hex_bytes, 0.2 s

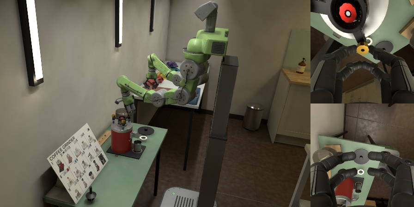R 13 761 2069, 0 100 0, 100 0 -5, 20, tips 19 -18 131, 18 18 130, -18 18 130, -18 -18 130. L -118 818 1687, 25 96 12, -40 -1 92, 18, tips 18 18 146, 18 -16 146, -18 -6 143, -18 6 143. Base. Camera 1811, 3 40 92, 100 -7 0

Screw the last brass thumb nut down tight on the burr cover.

800800800800800800D728008008008008008008008008008008008008047F880181D7FA87CDA080087682780076483A8007AB820800855820800800800
